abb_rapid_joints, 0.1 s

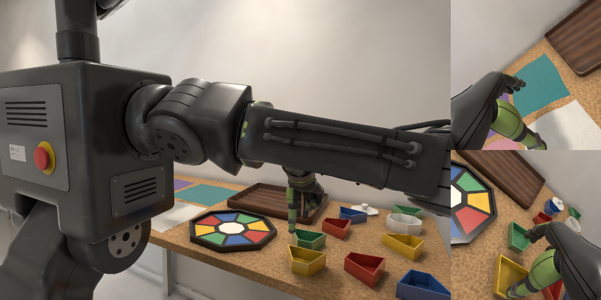R joints 36 80 -47 136 -134 66 -122, 387 -289 114, 0 1 -100, 100 3 0, 91, tips 15 -6 125, 24 100 125, 6 100 125, -10 40 66, -21 39 59. L joints 55 32 -33 105 37 -102 37, 546 196 211, 0 0 -100, -100 0 0, 96, tips 15 12 123, 21 -106 124, 4 -106 125, -13 -107 122, -28 -104 102. Torso joints 413. Base. Camera -263 -453 386, 86 49 -14, 50 -87 1
T_ROB_R: MoveAbsJ [35.5,80.4,-46.9,136.3,-133.9,65.9,-121.7], vmax, fine, tool0;
T_ROB_R: g_MoveTo 90.6;
T_ROB_R: Set_thumb [15.1,-6.0,124.5];
T_ROB_R: Set_index [24.1,99.6,125.3];
T_ROB_R: Set_middle [5.8,99.6,125.3];
T_ROB_R: Set_ring [-9.7,39.9,66.0];
T_ROB_R: Set_little [-21.2,38.7,59.3];
T_ROB_L: MoveAbsJ [55.2,31.6,-33.0,105.4,37.0,-101.9,36.9], vmax, fine, tool0;
T_ROB_L: g_MoveTo 96.0;
T_ROB_L: Set_thumb [15.0,12.0,123.1];
T_ROB_L: Set_index [21.1,-105.6,124.2];
T_ROB_L: Set_middle [4.0,-106.2,125.3];
T_ROB_L: Set_ring [-12.6,-106.9,121.5];
T_ROB_L: Set_little [-28.1,-104.4,102.2];
Set_torso [412.6];
Set_base [0.0,0.0,0.0];

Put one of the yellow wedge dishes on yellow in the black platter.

T_ROB_R: MoveAbsJ [30.0,85.4,-49.5,136.1,-139.4,57.4,-119.1], vmax, fine, tool0;
T_ROB_R: Set_thumb [15.1,-6.1,124.1];
T_ROB_R: Set_index [24.2,99.5,125.3];
T_ROB_R: Set_middle [5.8,99.4,125.3];
T_ROB_R: Set_ring [-9.7,40.0,65.8];
T_ROB_R: Set_little [-21.0,38.8,59.3];
T_ROB_L: MoveAbsJ [55.2,31.6,-33.1,105.3,36.9,-101.9,36.9], vmax, fine, tool0;
Set_base [-0.2,0.2,0.0];
